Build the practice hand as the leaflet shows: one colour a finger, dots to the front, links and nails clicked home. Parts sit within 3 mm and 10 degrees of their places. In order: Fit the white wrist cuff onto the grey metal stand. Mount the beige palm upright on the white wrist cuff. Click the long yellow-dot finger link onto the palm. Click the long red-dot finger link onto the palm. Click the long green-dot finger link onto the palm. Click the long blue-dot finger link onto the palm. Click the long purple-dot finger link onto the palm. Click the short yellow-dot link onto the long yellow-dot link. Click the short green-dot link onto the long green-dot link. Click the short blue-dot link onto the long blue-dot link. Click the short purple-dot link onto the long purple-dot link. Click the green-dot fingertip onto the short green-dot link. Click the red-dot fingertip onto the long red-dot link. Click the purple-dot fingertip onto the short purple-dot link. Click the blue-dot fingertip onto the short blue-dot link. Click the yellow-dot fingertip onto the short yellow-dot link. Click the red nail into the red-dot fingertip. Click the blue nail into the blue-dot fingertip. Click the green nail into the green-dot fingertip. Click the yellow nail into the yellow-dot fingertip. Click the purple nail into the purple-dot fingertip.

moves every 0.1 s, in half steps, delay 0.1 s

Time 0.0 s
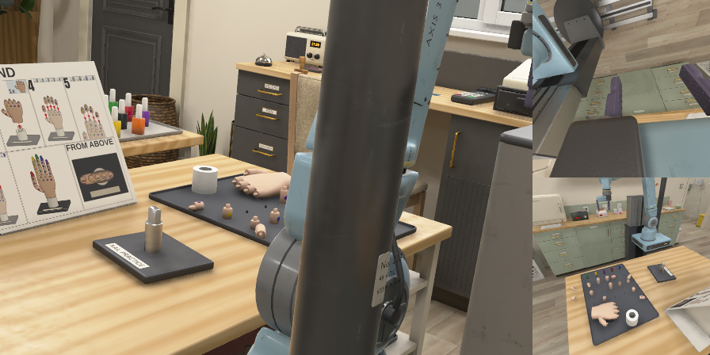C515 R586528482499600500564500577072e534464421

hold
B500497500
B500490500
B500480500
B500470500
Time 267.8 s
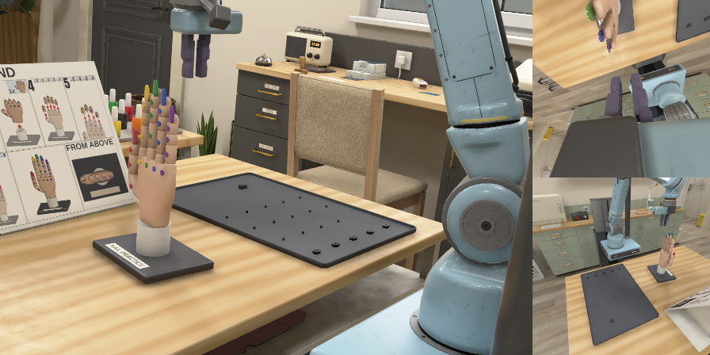C515 R474532516502600501575498566013e547467490

R545460496
R527476497
R516486499
R506494500
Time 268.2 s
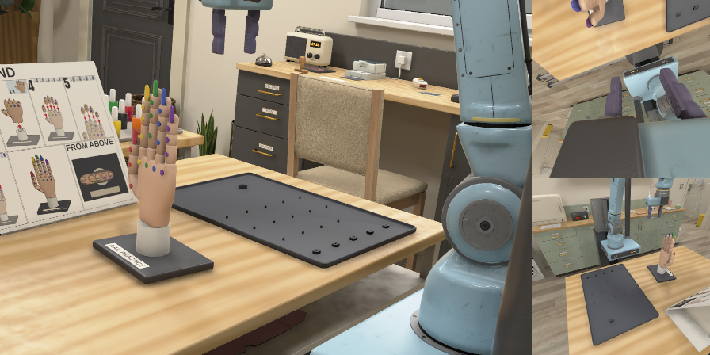C515 R483524515502600500575498566050e557464486

hold
hold
hold
hold
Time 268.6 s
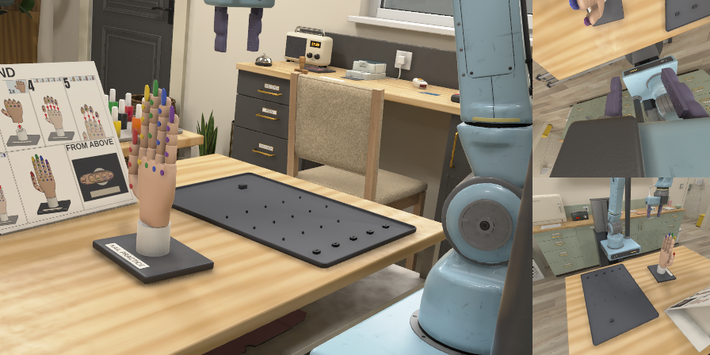C515 R483524515502600500575498566050e558464485

hold
hold
hold
hold
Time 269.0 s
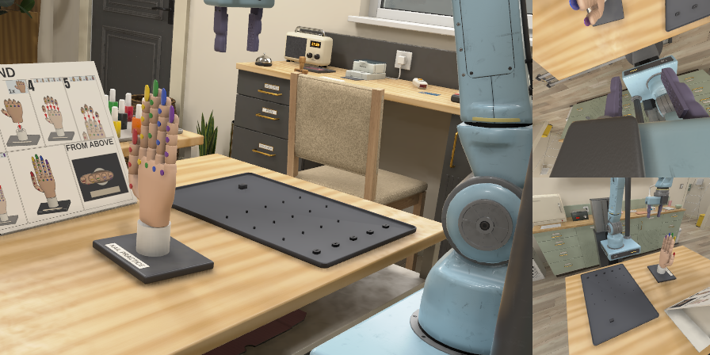C515 R483524515502600500575498566050e558464485

done
